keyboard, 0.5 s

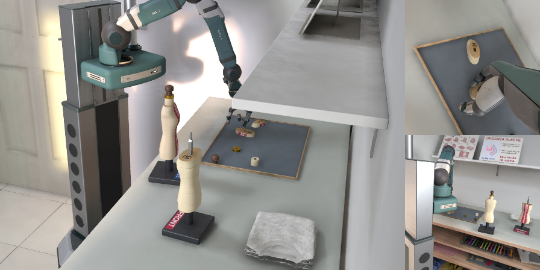R 166 827 1918, -37 93 -2, 93 37 7, 29, tips 15 16 124, 15 77 125, 6 43 75. Base. Camera 861, 1 42 91, 100 -3 0

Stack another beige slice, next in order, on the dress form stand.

> d5 r12 s5 i2 e7 l1 z38 thumb 0 -25 0 index 1 25 0
